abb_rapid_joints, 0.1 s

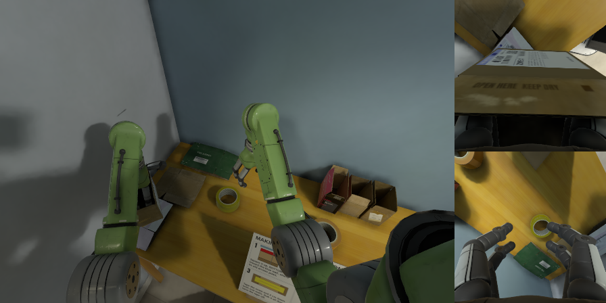R joints 2 -12 85 46 105 165 3, 503 -207 259, 0 0 -100, -17 98 0, 55, tips 19 -36 146, 18 36 146, -18 36 147, -18 -36 147. L joints -9 -1 75 40 61 -160 86, 529 168 242, -3 16 -99, -98 -19 0, 106, tips 19 65 149, 18 -57 153, -18 -58 153, -18 64 151. Torso joints 742. Base. Camera 110 -18 839, 66 -17 -73, -25 -97 0
T_ROB_R: MoveAbsJ [1.6,-12.4,84.7,46.1,105.3,164.7,3.5], vmax, fine, tool0;
T_ROB_R: g_MoveTo 55.4;
T_ROB_R: Set_thumb [18.8,-35.9,146.3];
T_ROB_R: Set_index [18.4,35.6,146.4];
T_ROB_R: Set_middle [-18.4,35.9,146.6];
T_ROB_R: Set_ring [-18.4,-35.6,146.6];
T_ROB_L: MoveAbsJ [-8.9,-1.1,75.3,40.0,60.8,-160.2,86.0], vmax, fine, tool0;
T_ROB_L: g_MoveTo 105.8;
T_ROB_L: Set_thumb [18.6,64.6,149.0];
T_ROB_L: Set_index [18.4,-57.2,152.8];
T_ROB_L: Set_middle [-18.4,-58.0,152.5];
T_ROB_L: Set_ring [-18.4,64.1,150.6];
Set_torso [742.1];
Set_base [0.0,0.0,0.0];

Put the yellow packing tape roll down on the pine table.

T_ROB_R: MoveAbsJ [1.7,-12.5,84.8,46.2,105.3,164.8,3.4], vmax, fine, tool0;
T_ROB_R: g_MoveTo 55.9;
T_ROB_R: Set_thumb [18.8,-36.0,146.3];
T_ROB_R: Set_index [18.4,35.8,146.5];
T_ROB_R: Set_middle [-18.4,36.1,146.6];
T_ROB_R: Set_ring [-18.4,-35.9,146.6];
T_ROB_L: MoveAbsJ [-8.9,-1.2,75.5,40.0,60.8,-160.3,86.1], vmax, fine, tool0;
T_ROB_L: g_MoveTo 126.1;
T_ROB_L: Set_thumb [18.6,101.5,128.8];
T_ROB_L: Set_index [18.4,-111.2,120.5];
T_ROB_L: Set_middle [-18.4,-110.9,120.2];
T_ROB_L: Set_ring [-18.4,111.0,120.3];
Set_base [6.4,-1.8,-4.6];
